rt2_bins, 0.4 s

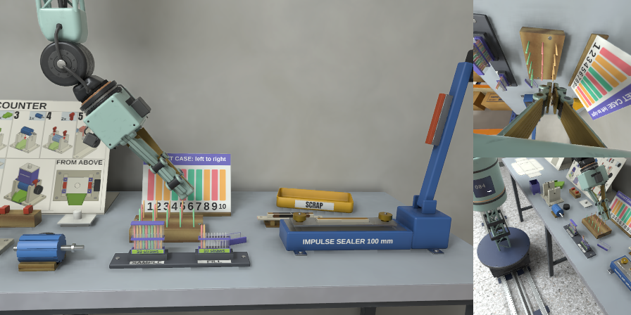R 666 516 99, 65 8 -76, 2 99 12, 4. Camera 698 -339 332, 10 98 -19, 100 -9 3

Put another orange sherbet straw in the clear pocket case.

0 128 128 127 128 128 128 245
